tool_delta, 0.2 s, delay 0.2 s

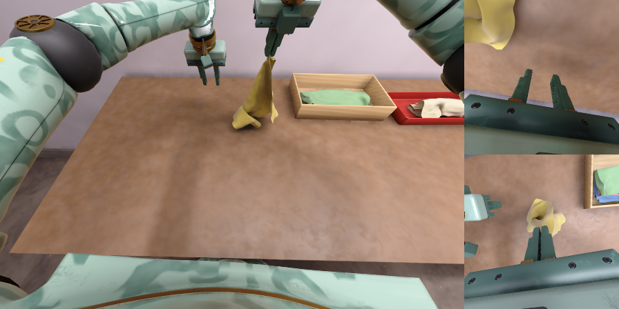R 94 206 437, -7 95 32, 99 3 10, 2. L -71 342 517, 4 99 16, -100 3 7, 33. Base. Camera 479, 0 84 54, 100 0 0

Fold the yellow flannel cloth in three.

R489501422493502513501 L500500500
